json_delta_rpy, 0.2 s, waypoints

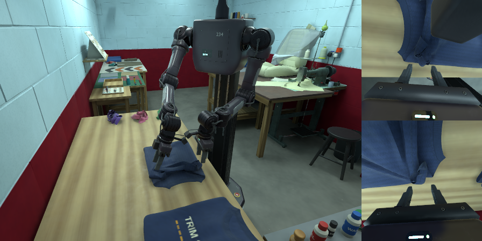R 594 -30 893, 30 -22 -93, 63 77 2, 49. L 429 113 891, -3 -12 -99, -64 -76 11, 49. Base. Camera 1155 490 1463, -75 -51 -42, -56 83 0

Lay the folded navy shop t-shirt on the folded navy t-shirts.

{"right": {"position": {"x": -14.5, "y": -20.9, "z": 5.5}, "rotation": {"roll": 2.6, "pitch": 2.2, "yaw": 0.5}}, "left": {"position": {"x": -16.2, "y": -20.2, "z": 5.9}, "rotation": {"roll": 1.7, "pitch": -0.8, "yaw": 0.1}}, "base": {"forward": 0.1, "left": 0.0, "turn_left": 0.0}}
